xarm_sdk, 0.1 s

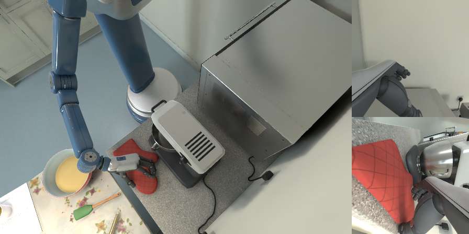R 632 -652 932, 66 -16 -74, 30 95 6, 93, tips 21 10 177, 30 126 178, 6 122 178, -17 120 173, -37 118 157. L 825 137 1547, 18 -71 -68, -97 0 -26, 136, tips 21 15 175, 30 -148 177, 6 -149 178, -18 -150 173, -40 -147 146. Camera 870 -598 1950, -28 28 -92, 78 62 -5
right.set_servo_cartesian([631.8, -651.7, 932.5, 175.7, 42.4, 159.9])
right.set_gripper_position(579)
right.move_thumb(21.2, 9.8, 177.3)
right.move_index(29.9, 125.6, 178.3)
right.move_middle(5.9, 122.1, 177.9)
right.move_ring(-17.4, 120.4, 172.6)
right.move_little(-37.4, 118.1, 157.3)
left.set_servo_cartesian([825.3, 136.8, 1546.7, -159.4, -43.1, -104.4])
left.set_gripper_position(850)
left.move_thumb(21.3, 15.4, 175.3)
left.move_index(29.9, -148.4, 177.0)
left.move_middle(5.7, -149.0, 177.9)
left.move_ring(-17.8, -149.9, 172.6)
left.move_little(-39.9, -147.0, 145.9)

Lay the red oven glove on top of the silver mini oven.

right.set_servo_cartesian([631.9, -651.6, 932.3, 175.7, 42.3, 159.9])
right.set_gripper_position(468)
right.move_thumb(22.1, 18.3, 177.3)
right.move_index(29.9, 118.0, 178.1)
right.move_middle(6.0, 119.8, 177.9)
right.move_ring(-17.3, 118.1, 172.6)
right.move_little(-39.4, 120.9, 155.3)
left.set_servo_cartesian([825.4, 136.8, 1546.7, -159.3, -43.2, -104.4])
